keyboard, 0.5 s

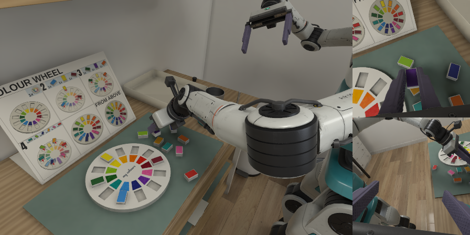R 316 237 782, -26 52 -81, -74 43 51, 128. L -54 494 621, -42 77 48, 75 0 66, 23. Base. Camera 576, 3 58 81, 100 -4 0

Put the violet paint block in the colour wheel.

L> d6 s109 q9 x23
